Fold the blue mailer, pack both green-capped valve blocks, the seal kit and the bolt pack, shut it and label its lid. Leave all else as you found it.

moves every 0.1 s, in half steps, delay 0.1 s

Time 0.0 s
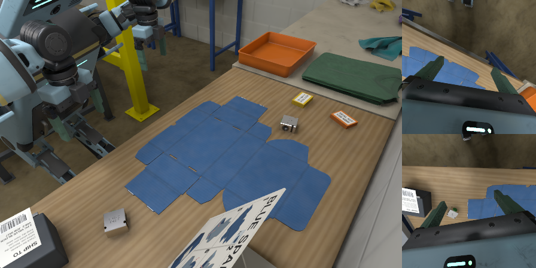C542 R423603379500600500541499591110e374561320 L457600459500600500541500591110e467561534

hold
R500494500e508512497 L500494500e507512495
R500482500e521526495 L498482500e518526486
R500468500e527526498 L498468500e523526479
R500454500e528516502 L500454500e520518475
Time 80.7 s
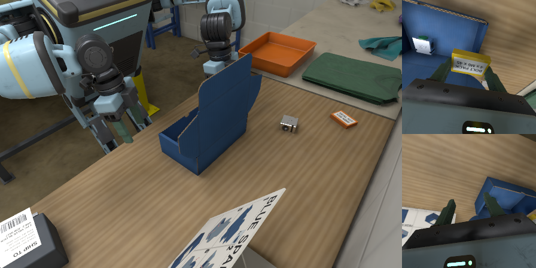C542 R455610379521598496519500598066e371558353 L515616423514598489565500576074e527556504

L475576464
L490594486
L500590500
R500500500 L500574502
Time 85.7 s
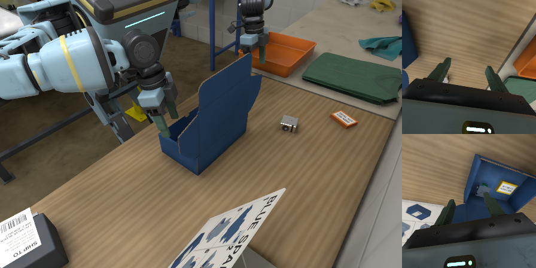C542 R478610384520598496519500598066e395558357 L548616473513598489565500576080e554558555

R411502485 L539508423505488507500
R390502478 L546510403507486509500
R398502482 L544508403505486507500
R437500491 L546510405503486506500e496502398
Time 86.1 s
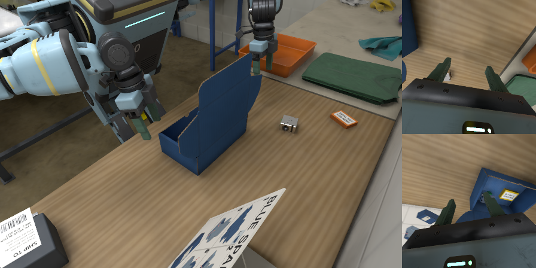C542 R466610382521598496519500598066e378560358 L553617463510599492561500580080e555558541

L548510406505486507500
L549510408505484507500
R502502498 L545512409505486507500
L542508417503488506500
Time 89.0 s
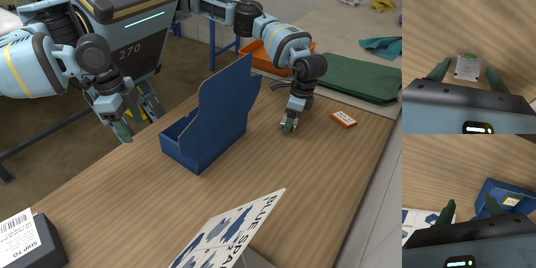C542 R455610380520598496519500598066e369562360 L571644423492600503542500591081e538577487

L500500500500500500493
L500500500500500500493
L500500500500500500493
L500500500500500500493
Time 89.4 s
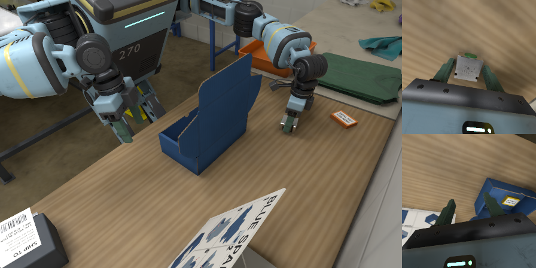C542 R455610380520598496519500598066e369562360 L571644423492600503542500591067e538577487

L500500500500500500493
L500500500500500500493
L500500500500500500493
L500500500500500500493
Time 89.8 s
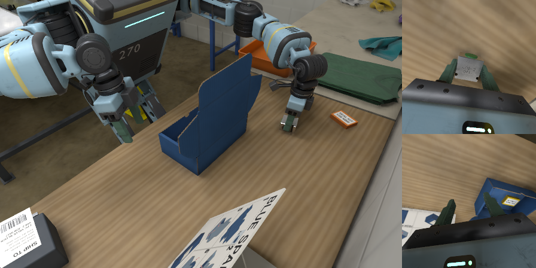C542 R454610380520598496519500598066e369562360 L571644423492600503542500591053e538577487

hold
hold
L500500500502500500493
L500500500502500500504
hold
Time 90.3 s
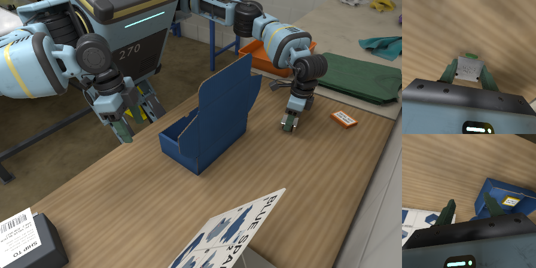C542 R455610380520598496519500598066e369562360 L571644423492600503542500591051e538577487

hold
L500500500500500500500
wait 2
L507462519498502498500
L515428540499504496500
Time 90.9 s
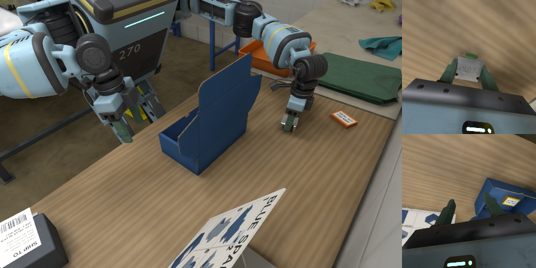C542 R454610379520598496519500598066e369562360 L571643423492600504542500591051e538577487

L521418564497508494500
L515436579495512493500
L496448582495512493500e544452615
L471454579497512495500e532458605
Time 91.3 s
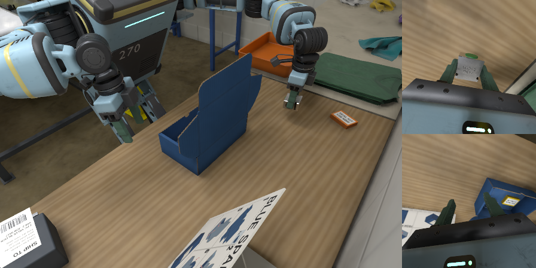C542 R455610380520598496519500598066e369562360 L575628437498600501548500588051e550568506

L442462567498512498500
L421470556500510500500
L410472550500508500500
L408474550500508500500
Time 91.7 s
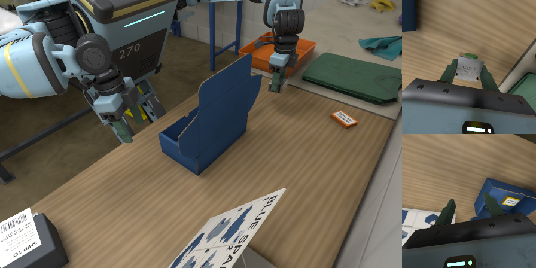C542 R455610380520598496519500598066e369562360 L562621451501600500555500583051e555561526

L404476539502510502500
L402478521502508502500e499478510
L409484483500506502500
L414490450500504500500
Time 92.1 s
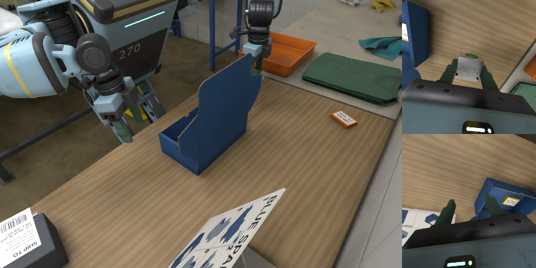C542 R455610380520598496519500598066e369562360 L541617457501600500560500580051e555557533

L421496428
L426500423500502500500
L426500421e475496408
L426498423500502502500e468496409
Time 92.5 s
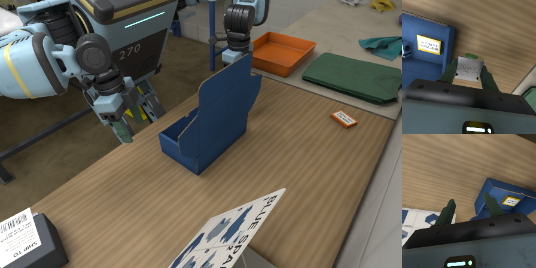C542 R455610379520598496519500598066e369562360 L525616443501600500562499579051e552556517

L426498423500504500500e462496410
L428500423e454498409
L428500421498502500500e451498416
L428498421
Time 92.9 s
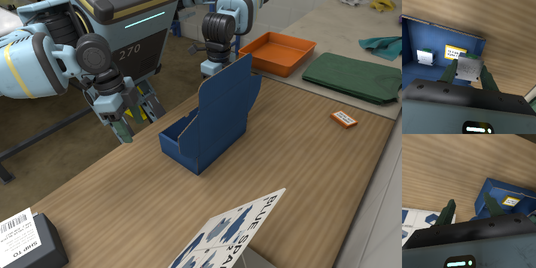C542 R455610379520598496519500598066e369562360 L509616426500600501563499578051e544555497

L428498425
L428500425498502500500
L431516428
L440536437500502500500
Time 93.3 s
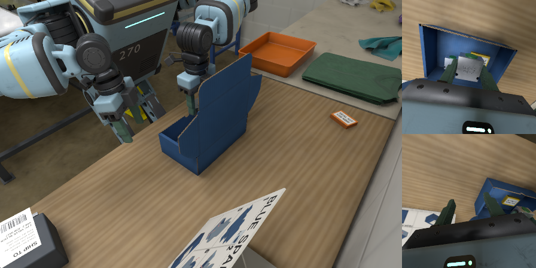C542 R455610380520598496519500598066e369562360 L495616411500600500564500577051e531556479

L463566460500502500500
L486588484
L500590498
L502578500
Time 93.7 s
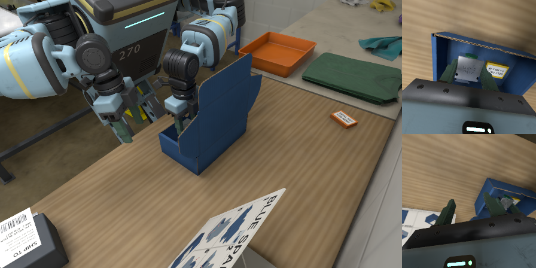C542 R454610379520598496519500598066e369562360 L486632402500600500564499577051e521564470

L500556500
L500540500500500500512
L500520500
hold
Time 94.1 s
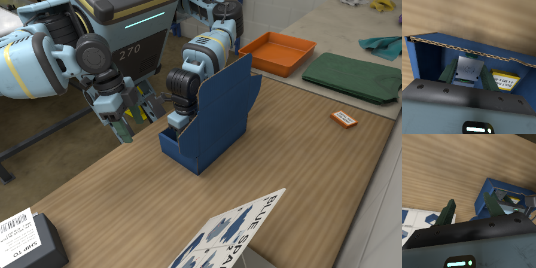C542 R454610379520598496519500598066e369562360 L487643402500600500564500577061e520572469

L500498502
hold
hold
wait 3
L502454500
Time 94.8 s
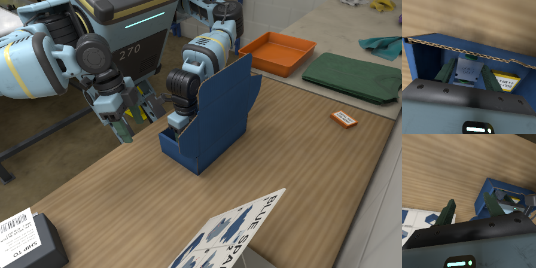C542 R455610380520598496519500598066e369562360 L487643402500600500564500577063e520572469

L502408500
L502386500e507428509
L507396509498500500503e512436514
L534424533495502495500e541448540
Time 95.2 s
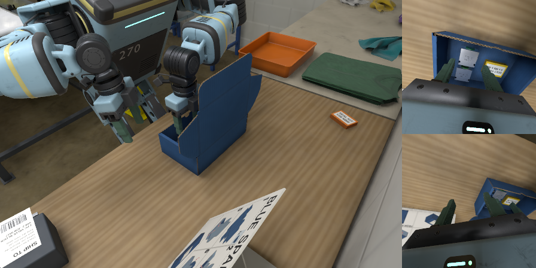C542 R454610380520598496519500598066e369562360 L487624403500600500564500576063e522563470

L558458561493504493503
L574482575491504491500
L575496581491502491500
L575500581491504489500
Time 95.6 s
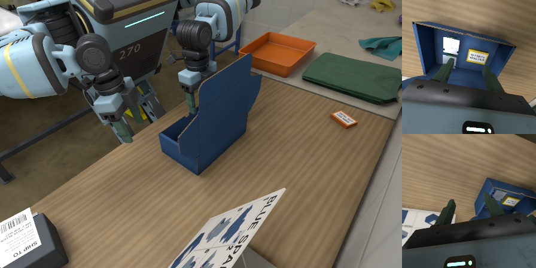C542 R455610380520598496519500598066e369562360 L500616416506600493566501575067e534554483

L575500581491504489505
L575500581489504490500
L577500582489504490500e545492607
L577500582491502489500e537492608
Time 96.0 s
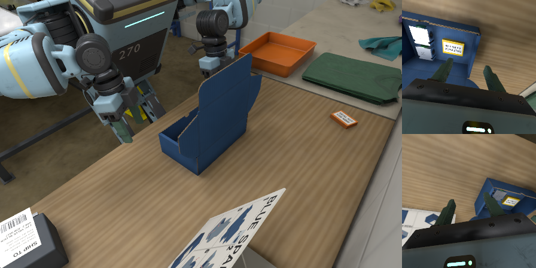C542 R454610379520598496519500598066e369562360 L516616433513598485568502573072e547553503

L575500581491502489504e529496611
L574500579491504491500
L578502578491504491503
L588502561490504488500
